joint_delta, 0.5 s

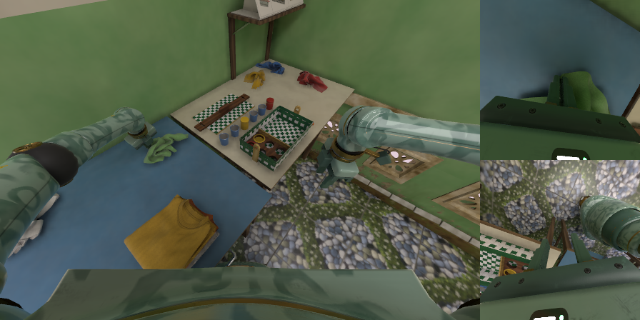R joints 86 61 -94 124 109 -99 8, 383 -257 933, -2 0 -100, -100 7 2, 43. L joints 70 33 -81 39 85 -68 -91, 627 427 797, 22 19 -96, 83 -55 9, 4. Torso joints 343. Base. Head 0 54. Camera 136 -1 1369, 58 0 -81, 0 -100 0

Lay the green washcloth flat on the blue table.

R501500500501501499501500 L501524502539506484524502 B500500500
